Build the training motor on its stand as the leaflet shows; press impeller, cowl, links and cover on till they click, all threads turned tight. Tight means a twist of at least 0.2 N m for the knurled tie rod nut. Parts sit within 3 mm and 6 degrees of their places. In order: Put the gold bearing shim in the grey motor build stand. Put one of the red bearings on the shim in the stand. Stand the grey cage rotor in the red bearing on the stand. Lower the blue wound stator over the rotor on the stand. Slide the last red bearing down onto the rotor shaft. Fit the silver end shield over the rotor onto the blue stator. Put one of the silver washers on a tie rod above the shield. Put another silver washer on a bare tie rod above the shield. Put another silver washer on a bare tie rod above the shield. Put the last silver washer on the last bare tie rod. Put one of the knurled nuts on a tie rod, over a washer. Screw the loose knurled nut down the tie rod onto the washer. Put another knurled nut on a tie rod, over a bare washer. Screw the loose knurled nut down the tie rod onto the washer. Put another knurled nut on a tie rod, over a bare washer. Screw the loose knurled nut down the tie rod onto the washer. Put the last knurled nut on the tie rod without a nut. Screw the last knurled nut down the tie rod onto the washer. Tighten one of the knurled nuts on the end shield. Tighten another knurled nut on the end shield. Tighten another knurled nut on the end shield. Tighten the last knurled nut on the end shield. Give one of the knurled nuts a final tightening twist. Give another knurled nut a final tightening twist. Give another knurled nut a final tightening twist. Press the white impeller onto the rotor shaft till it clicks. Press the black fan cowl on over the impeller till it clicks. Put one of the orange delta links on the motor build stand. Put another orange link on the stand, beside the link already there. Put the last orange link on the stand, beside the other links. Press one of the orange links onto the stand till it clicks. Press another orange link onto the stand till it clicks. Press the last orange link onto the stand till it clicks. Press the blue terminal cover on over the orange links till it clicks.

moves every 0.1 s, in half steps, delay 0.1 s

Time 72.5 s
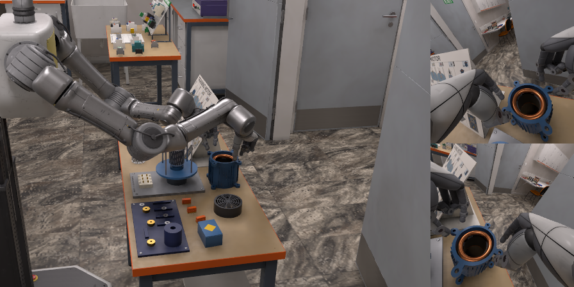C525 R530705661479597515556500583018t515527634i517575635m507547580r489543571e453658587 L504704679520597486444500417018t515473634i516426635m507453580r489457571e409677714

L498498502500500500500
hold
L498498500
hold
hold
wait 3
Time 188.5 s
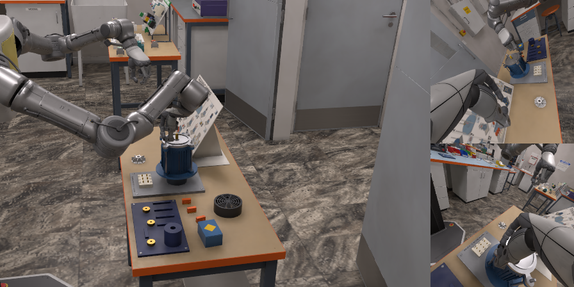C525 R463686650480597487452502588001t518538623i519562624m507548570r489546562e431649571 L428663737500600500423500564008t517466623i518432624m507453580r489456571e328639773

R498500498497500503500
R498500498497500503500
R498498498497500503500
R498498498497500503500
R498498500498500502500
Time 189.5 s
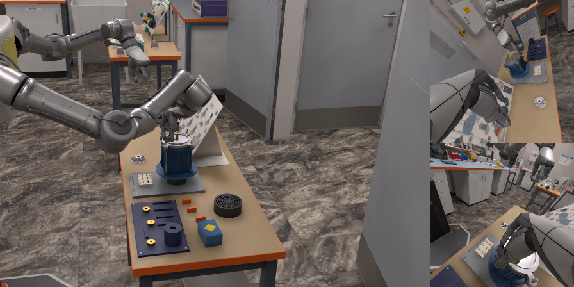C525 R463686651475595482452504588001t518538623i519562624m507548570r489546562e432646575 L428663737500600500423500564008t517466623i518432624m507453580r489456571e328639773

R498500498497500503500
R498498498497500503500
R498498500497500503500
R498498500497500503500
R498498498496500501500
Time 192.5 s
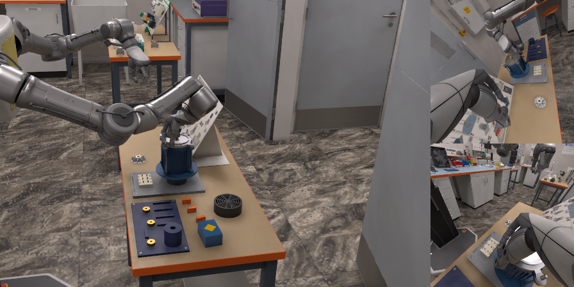C525 R463692651466590474451507587002t517537623i519563624m507548570r489546562e432644583 L428663737500600500423500564008t517466623i518432624m507453580r489456571e328639773

Rt499495500i499505500m500500503r500499502
Rt499496500m500499506r500498505
Rt500498499m500500506r500499506
Rm500500506r500499506
R499486496i500500499m500500502 L499502485t500503500i500497500
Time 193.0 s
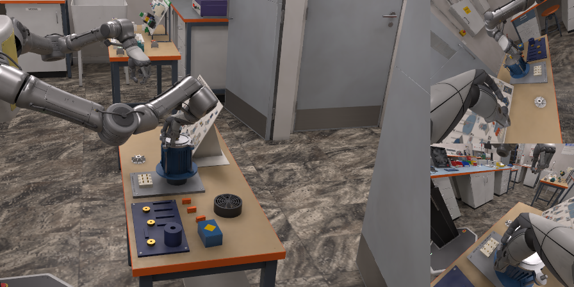C525 R463692651466590474451507587009t517533623i518568624m507547575r489544567e432644583 L428663737500600500423500564008t517466623i518432624m507453580r489456571e328639773

R499464496m500500502 L500510463500496500500t499506500i499494500
R497452485500502498500m500500502r500500501 L501520437500494500500e520536482
R495452464500506498500e511488449 L502528415500492500500
R494464441503510497500e511492419 L503530400500490500500
R495476421505514495500 L504532395500490498500
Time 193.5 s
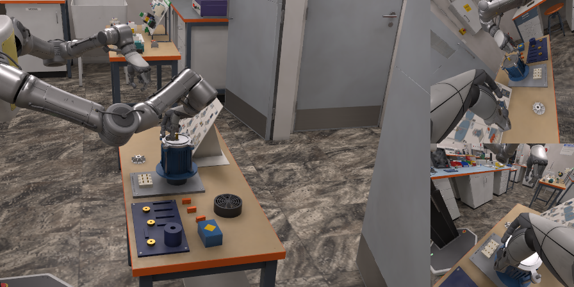C525 R462683648467591475453507588008t517533622i518568623m507547579r489544571e434642577 L428667725500600500420500560016t516472623i517426624m507453580r489456571e332645769

R494482405505518495500 L504534395498492498500
R494484396505520495500 L504534398498492498500
R492484394506520493500 L504534398500490498500
R491486392504520493500 L504534398500490500500
R493486392503520495500 L504534396498490500500e546562428
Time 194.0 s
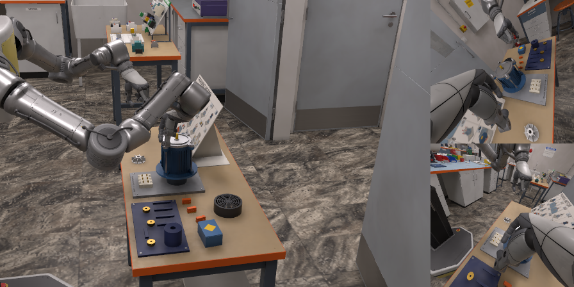C525 R461678624470594484468505595008t517533622i518568623m507547580r489544571e429646546 L430677698501600500415501553017t516472623i517426624m507453580r489456571e342660758

R493484392503520495500 L504534397498490498500e543562423
R492484394504520493500 L504534398500492498500e540556421
R490484395502520492500 L504534398500492498500e538550418
R492484396502518492500 L507534399500490498500
R492486396502518492500 L513536403500490500500
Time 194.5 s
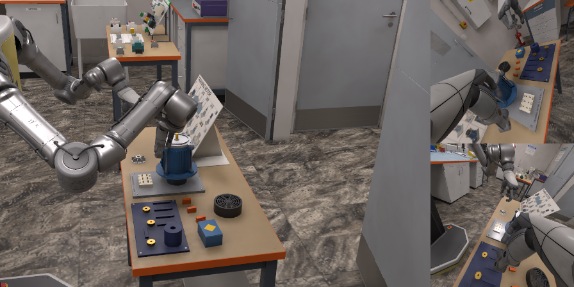C525 R460674595475597493488504599008t517533622i518568623m507547580r489544571e416646518 L432686670502600499411502545017t516472623i517426624m507453580r489456571e353676738

R492484396502520492500 L519536404498490500500
R491484398502520492500 L525536405498490498500
R491484398500520492500e437486439 L532534407498490498500
R491484398500520492500e436488445 L538534410498490498500
R489484397500518492500e436482447 L541536413500492498500e539504424
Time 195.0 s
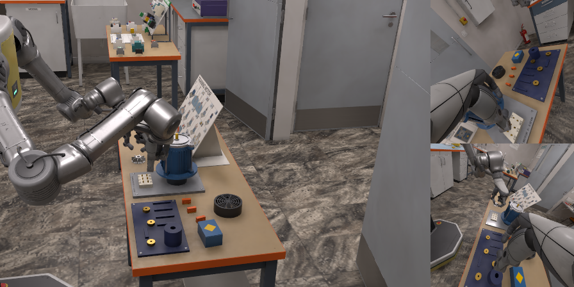C525 R459671567482598499506502600008t517533622i518568623m507547580r489544571e398641496 L438696643502600499407502536017t516472623i517426624m507453580r489456571e363684715

R489484399498518491500 L543534415500492498500e552484442
R491484400498520491500 L545534416498490498500e552480442
R491484400498520491500 L545534416498490498500e540488427
R491484400498520491500 L545534414498490498500e533490415
R491484400498520491500 L545534414498490498500e529486412
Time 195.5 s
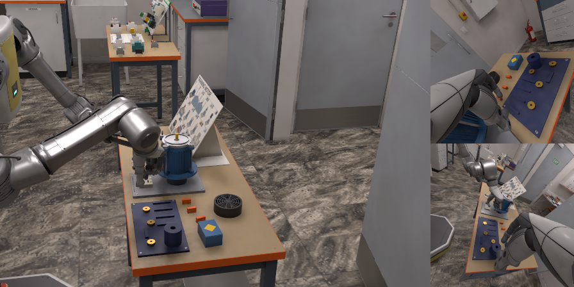C525 R457667539491600501525501597008t517533622i518568623m507547580r489544571e379635483 L450706619502600500404502528017t516472623i517426624m507453580r489456571e375682695

R491486402498520491500 L545534414498490498500e537472422
R490486406495518493500 L545534416497490497500e555452436
R491486420495516493500 L545534416497490497500e564436440
R494488441497512495500 L544534419498490498500e562428430
R495492464498508498500 L540534427498492498500e549430423
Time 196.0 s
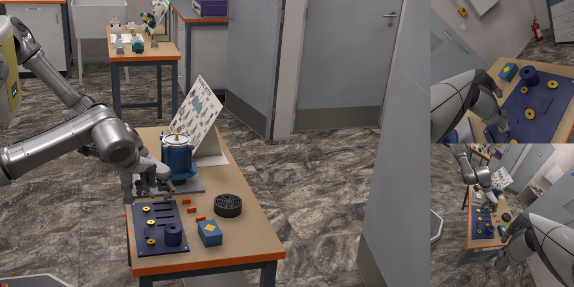C525 R456663513499600501542500591008t517533622i518568623m507547580r489544571e364630476 L463716594503600500402503519017t516472623i517426624m507453580r489456571e388672675

R497496485 L535534440497492497500e533440423
L525536462e517456438
L512538484e509476457
L504530499498498500500e502486474
L501514504e501494486
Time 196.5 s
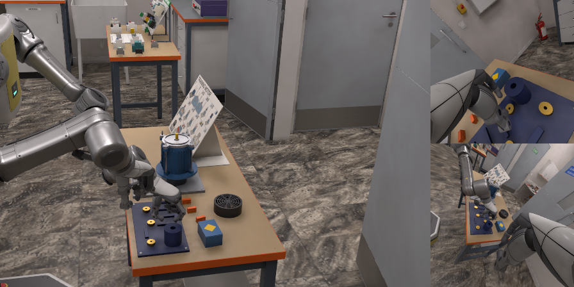C525 R456663507500600500545500589008t517533622i518568623m507547580r489544571e362630476 L471726580505600500401505514017t516472623i517426624m507453580r489456571e395659658

hold
hold
hold
hold
hold
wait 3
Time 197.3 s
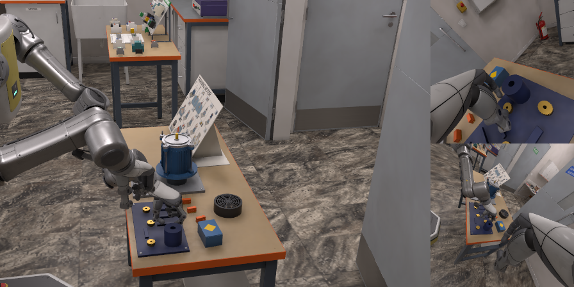C525 R456663508500600500545500589008t517533622i518568623m507547580r489544571e362630476 L471728580505600499401505513017t516472623i517426624m507453580r489456571e396658657

R497496505 L497498505
hold
hold
hold
R496498501 L497514503e499494487
L499530506e499492484
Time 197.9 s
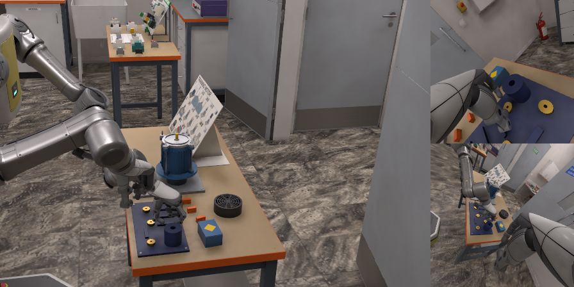C525 R456663508500600500545500589008t517533622i518568623m507547580r489544571e363630476 L471729580505600499401505513017t516472623i517426624m507453580r489456571e396658658

L499532506e500492482
L497526503e498492481
L497512503e498494483
L497502503e496496489
hold
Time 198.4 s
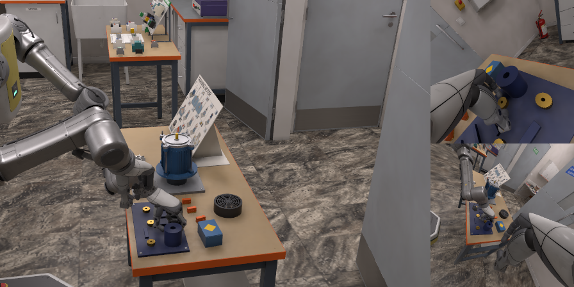C525 R456663508500600500545500589008t517533622i518568623m507547580r489544571e362630476 L471736581505600499401505513017t516472623i517426624m507453580r489456571e396657655

Lt500497500i500502500
Lt501494500i501505500
hold
Lt501494500i501505500
Lt500499500i500501500
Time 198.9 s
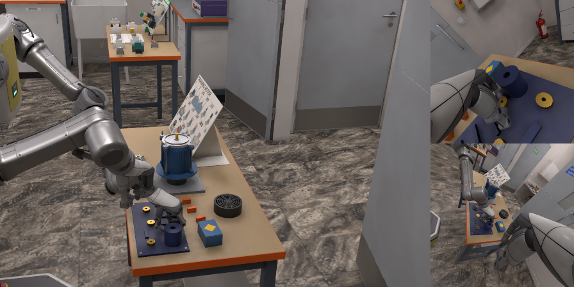C525 R455663508500600500545500589008t517533622i518568623m507547580r489544571e362630476 L471736581505600499401505513010t517467623i518430624m507453580r489456571e396657655

Lt500496498i500503498r500500499
Lt501493497i501507497m500500497r500500497
Lt501491497i502509496
Lt500491498m500500496r500500497
Lt500491498i501508497m500500497r500500497
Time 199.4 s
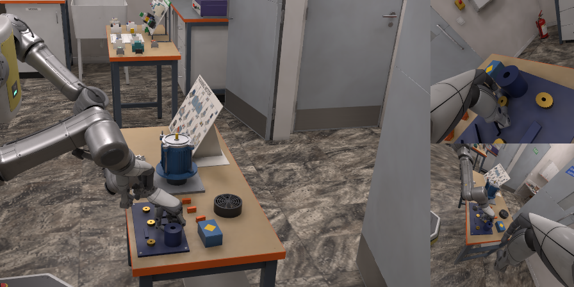C525 R455663508500600500545500589008t517533622i518568623m507547580r489544571e362630476 L471736581505600499401505513008t517466622i519431623m507453577r489456568e396657655

Lt501492497m500500497r500500497
Lt501492497m500500497r500500497
hold
L496494501t500492498m500500497r500499497
L496482501e510486502
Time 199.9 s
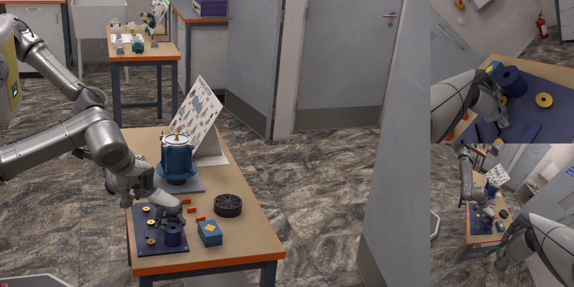C525 R455663508500600500545500589008t517533622i518568623m507547580r489544571e362630476 L471736581505600499401505513007t517465622i518431623m507453573r489456564e396657655

L497468505t500492498m500500497r500499498e519480514
L497454516500504500500e529478537
L495444532500508500500t500492498m500499498r500499498
L494438556500514500500t500492497
L492436574500518502500t500492497m500499499r500498499
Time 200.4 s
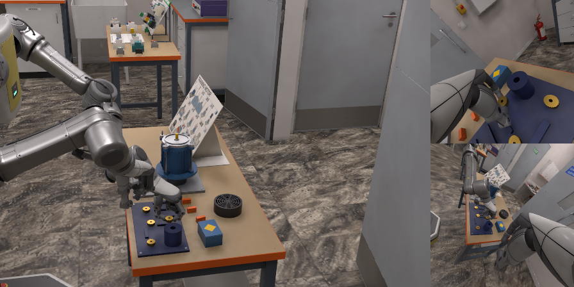C525 R456663508500600500545500589008t517533622i518568623m507547580r489544571e362630476 L471726585506600499402506517008t517466622i518431623m507452569r489455561e402652665

L490432584500520502500t500492497e530458615
L489430588500520502500t500492498e525448614
L489430590500522502500t500492498e517444612
L489430590500522502500t500492498e512440605
L491430590500522502500t500492498
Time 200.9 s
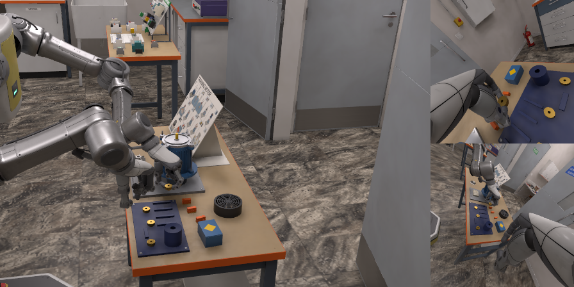C525 R455663508500600500545500589008t517533622i518568623m507547580r489544571e362630476 L469708608505600498407506535008t517466622i518431623m507452568r489453560e409641696

L491428590500522502500t500492498
L489428588502522500500t500492497
L489428588502522500500t500492497e487420587
L491430590500522502500t500492497e482414584
L491430590500522502500t500492498e474410580
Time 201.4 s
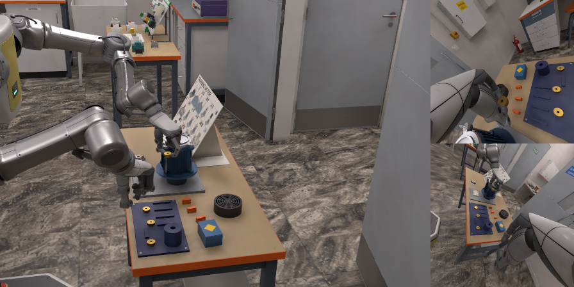C525 R455663508500600500545500589008t517533622i518568623m507547580r489544571e362630476 L466690631505600498415506553008t517466622i518431623m507452568r489453560e407624724

L490436594500522502500t500492498e470412571
L489444598500522502500t500492498e460414571
L490458602500522502500t500492498e460420563
Re506502501 L491472598500520502500t500492497e460426551
L490486582500516500500t500492497e468440534
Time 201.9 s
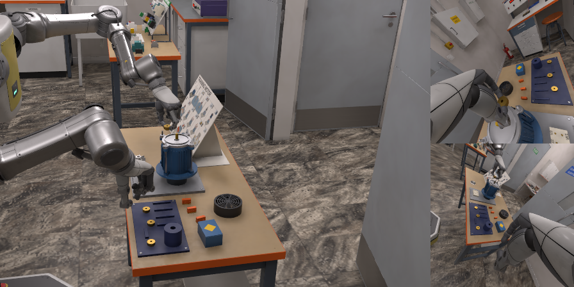C525 R455663508500600500545500589008t517533622i518568623m507547580r489544571e362630476 L464676657504600497428505569008t517466622i518431623m507452568r489453560e397602744

L493494560500512500500t500492497e479460520
L495498532t500492498e492478507
L497498512t500492498
L497500503t500492498
Lt500492498
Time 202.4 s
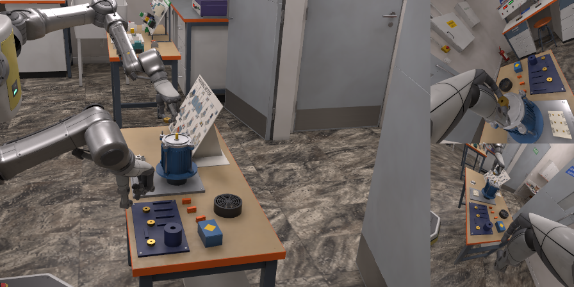C525 R455663508500600500545500589008t517533622i518568623m507547580r489544571e362630476 L463675667504600496433505574008t517466622i518431623m507452568r489453560e391593750

Lt500492498 B501500500
Lt500492497 B508503500
Lt500492497 B519509500
Lt500492497 B531514500
Lt500492498 B537517500
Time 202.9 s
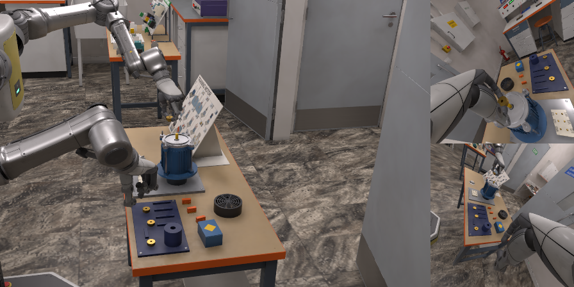C525 R459663511500600500545499589008t517533622i518568623m507547580r489544571e366630478 L467674670504600497433505574008t517466622i518431623m507452568r489453560e394593753

Lt500492498 B536516500
Lt500492498 B528513500
L487490493t500492498 B516507500
Lt500492498
Lt500492497
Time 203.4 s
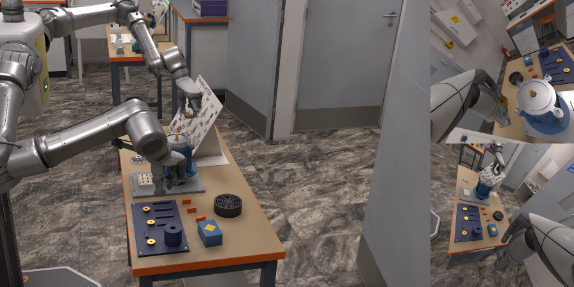C525 R474663522499600500545501589008t517533622i518568623m507547580r489544571e379630489 L482676681503600496433505574008t517466622i518431623m507452568r489453560e408593763

Lt500492497
Lt500492497
Lt499492498
Lt499492498
Lt499492498
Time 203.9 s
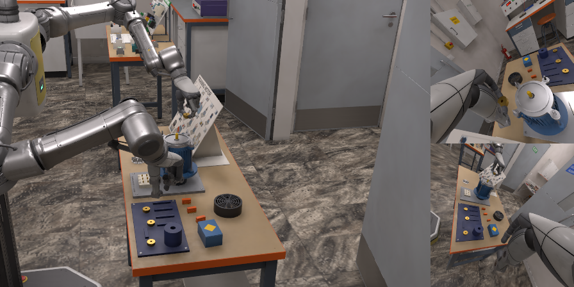C525 R473663521500600500545500589008t517533622i518568623m507547580r489544571e380630489 L481675680503600496433505574008t517466622i518431623m507452568r489453560e408593763

Lt499492498
Lt499492497
Lt499492497
Lt499492497
Lt499492498
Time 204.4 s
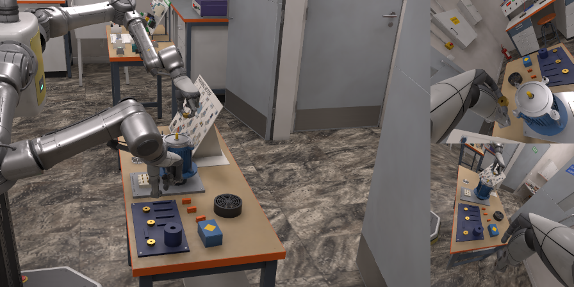C525 R472663521500600500545500589008t517533622i518568623m507547580r489544571e379630488 L480675679503600496433505574008t517466622i518431623m507452568r489453560e408593763

Lt499492498
Lt499492498
Lt499492498
Lt499492497
Lt499492497
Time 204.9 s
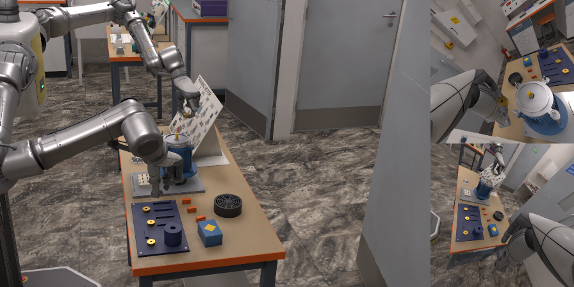C525 R472663521500600500545500589008t517533622i518568623m507547580r489544571e379630489 L480675679503600496433505574008t517466622i518431623m507452568r489453560e408593763

Lt499492497e500520502
Lt499492498e491556512
Lt499492498e487582514
Lt499492498e483592511
Lt499492498e483596504
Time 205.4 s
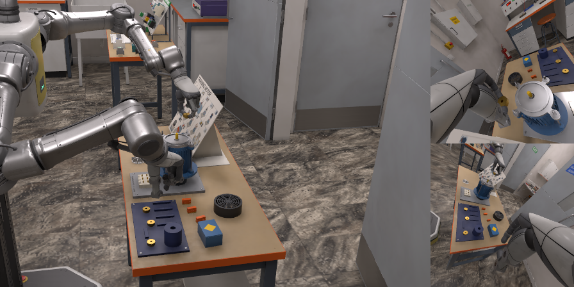C525 R473663521500600500545500589008t517533622i518568623m507547580r489544571e379630489 L480675680503600496433505574008t517466622i518431623m507452568r489453560e406603765

Lt499492497e482604496
Lt499492497e485604486
L498498500t499492497e484602478
Lt499492498e486604468
Lt499492498e487606458
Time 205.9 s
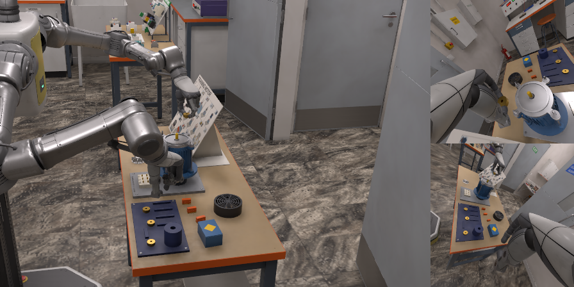C525 R473663521500600500545500589008t517533622i518568623m507547580r489544571e379630489 L480675679503600496433505574008t517466622i518431623m507452568r489453560e401629764

Lt499492498e487604446
Lt499492498e490600434
Lt499492497e492594425
Lt499492497e494590413
Lt499492497e497582401
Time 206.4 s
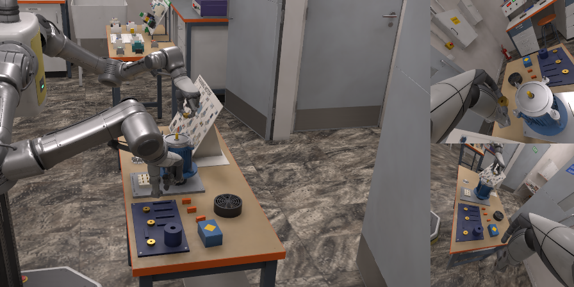C525 R473663521500600500545500589008t517533622i518568623m507547580r489544571e379630489 L480675680503600496433506574008t517466622i518431623m507452568r489453560e397657750

L498498500t499492498e499560412
L498498500t499492498e503528449
Lt499492498
Lt499492498
Lt499492497
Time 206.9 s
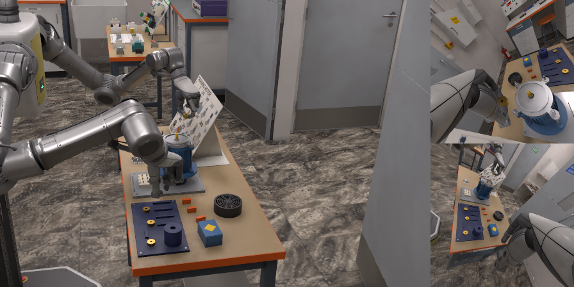C525 R473663521500600500545500589008t517533622i518568623m507547580r489544571e379630489 L480675680503600496433505574008t517466622i518431623m507452568r489453560e395670733

Lt499492497
L498512500t499492497
L500534500t499492498
L500544502t499492498
L500542502t499492498
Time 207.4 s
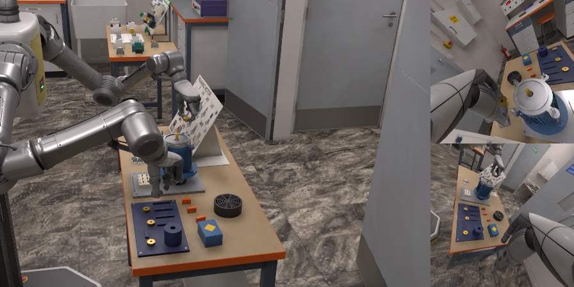C525 R473663521500600500545500589008t517533622i518568623m507547580r489544571e379630489 L481680679503600496433505574008t517466622i518431623m507452568r489453560e394671733

L498528502t499492498
Lt499492497
Lt499492497
Lt499492497
Lt499492498
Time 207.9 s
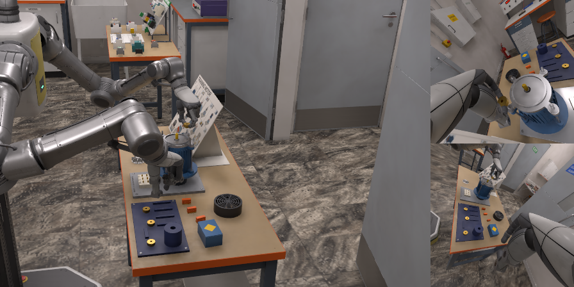C525 R473663521500600500545500589008t517533622i518568623m507547580r489544571e379630489 L481685679503600496433505574008t517466622i518431623m507452568r489453560e392673733

Lt499492498
Lt499492498
Lt499492498
Lt499492497
Lt499492497
Lt499492497
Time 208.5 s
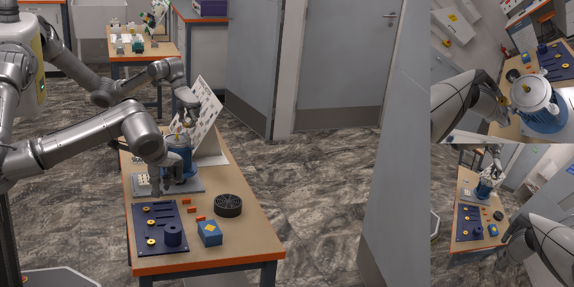C525 R473663521500600500545500589008t517533622i518568623m507547580r489544571e379630489 L481685679503600496433505574008t517466622i518431623m507452568r489453560e392673733

L497500503t499492498
L499502504500500502500t499492498
L501504504499500504500t499492498
L501506504499500504500t499492498
L500508502t499492497
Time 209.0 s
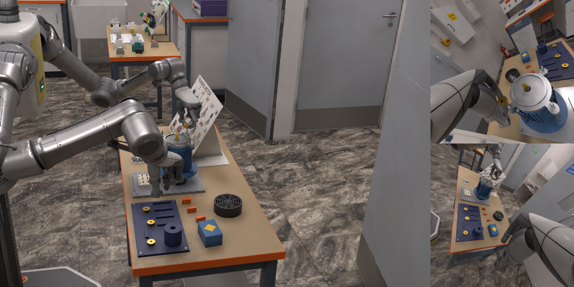C525 R473663521500600500545500589008t517533622i518568623m507547580r489544571e379630489 L481686680502600496433504574008t517466622i518431623m507452568r489453560e392673733

L498508502t499492497
L496508501t498492497
L498510502t498492498
L498510502t498492498
L498508502t498492498
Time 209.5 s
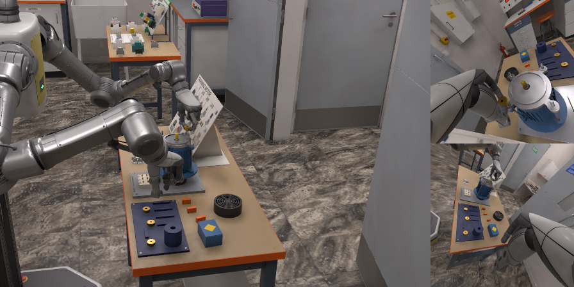C525 R473663521500600500545500589008t517533622i518568623m507547580r489544571e379630489 L481689680501600496433504574008t517466622i518431623m507452568r489453560e392674732

L498508502t498492497
L498510502t498492497
Lt498492497
Lt498492498
L498498502t498492498
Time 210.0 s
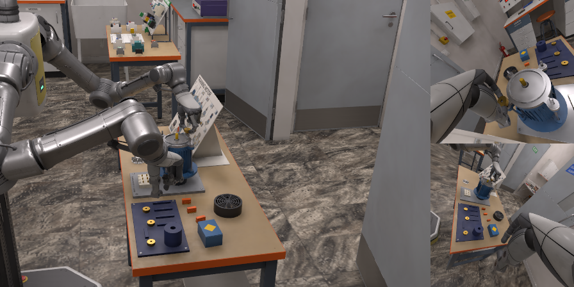C525 R472663521500600500545500589008t517533622i518568623m507547580r489544571e379630489 L481691680501600496433504574008t517466622i518431623m507452568r489453560e391674732

Lt498492498
Lt498492498
Lt498492498
Lt498492497
Lt498492497
Lt499496499i501504499
Lt500500501i500501500
Li500499500
Lt500501500
Li500499500
Lt500501500i500499500
Lt499505500i499495500m500500501
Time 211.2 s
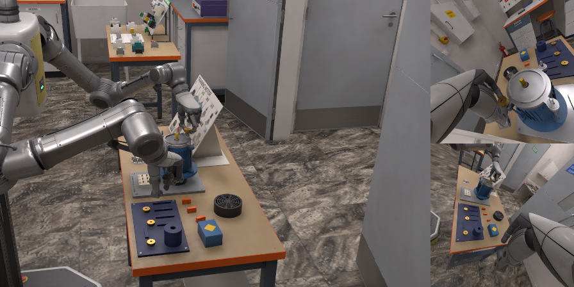C525 R473663521500600500545500589008t517533622i518568623m507547580r489544571e379630489 L481691680501600496433504574011t517468622i518429623m507452568r489453560e391674732

Lt499507500i499495500m500501506r500502505
Lt499505500i499497500
Lt500502500m500500507r500501506
L500500502495500495500m500500506r500501506
L503502503489500485500m500500505
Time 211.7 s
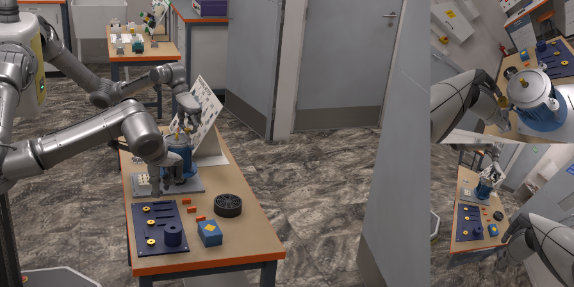C525 R473663521500600500545500589008t517533622i518568623m507547580r489544571e379630489 L482691680501600496433504574019t516474622i517425623m507452576r489455566e391674732

L513502497487500483500r500501503
L526502485r500501502
L532500476
L531498470
L528496465t501495499
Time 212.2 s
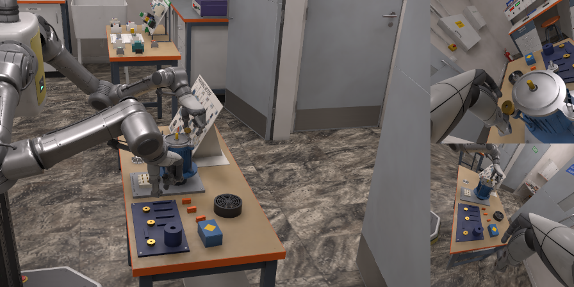C525 R473663521500600500545500589008t517533622i518568623m507547580r489544571e379630489 L488692677509599489433514573023t515478623i517425623m507453579r489457571e390676730

L525494460t501494498m500500501
L522494472t501493498
L524496493t501493499
L506496528500498498500t501495500
L473498568t500501500
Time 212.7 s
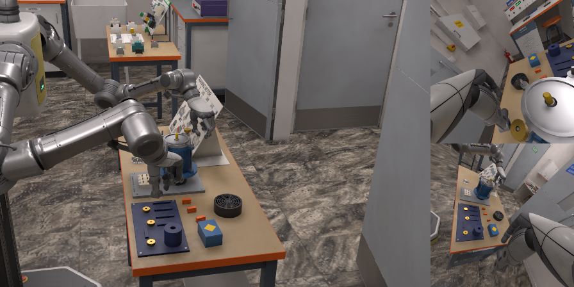C525 R472663520500600500545500589008t517533622i518568623m507547580r489544571e379630488 L496691671509599489434514574016t516471621i517425623m507453580r489457571e398673725

L445500566t499503501
L432498528
L453498492
L495498476
L525500471
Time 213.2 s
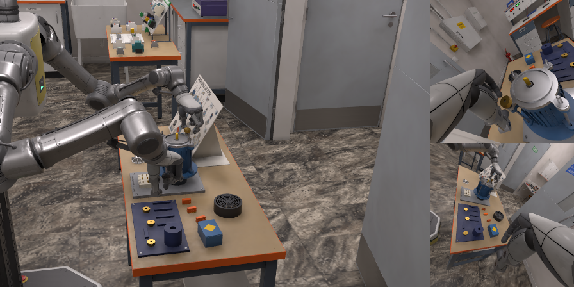C525 R472662521500600500545500589008t517533622i518568623m507547580r489544571e379630488 L484691679511599489433515573019t516474622i517425623m507453580r489457571e388677732

L533500468
L530498464t501493499
L523494462t501492498
L520494472
L524496491t501494499
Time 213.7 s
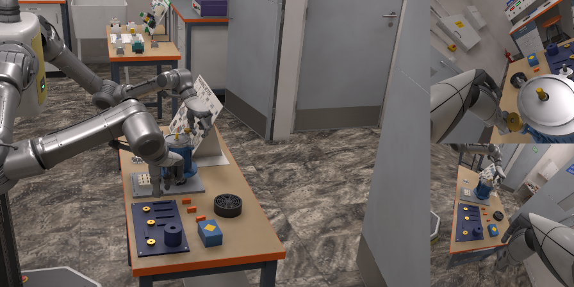C525 R473663521500600500545500589008t517533622i518568623m507547580r489544571e379630489 L493692672510599489434515573020t516475622i517425623m507453580r489457571e395674727

L509496526e505494503
L473498566t500501500e472508533
L443500567t500502501
L432498530t499503501
L454498494
